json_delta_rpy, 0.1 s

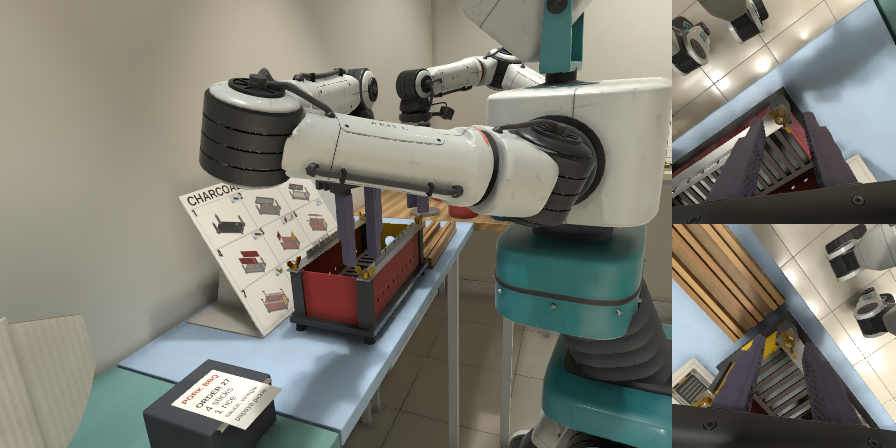R 370 -139 1017, 0 0 -100, -78 62 0, 41. L 325 177 1017, 1 0 -100, 32 95 0, 41. Base. Camera -52 764 1279, 56 -78 -29, -82 -56 -8

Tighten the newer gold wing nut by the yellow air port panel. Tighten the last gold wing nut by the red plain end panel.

{"right": {"position": {"x": 9.5, "y": -15.2, "z": 8.1}}, "left": {"position": {"x": 5.0, "y": 16.7, "z": 8.1}}}
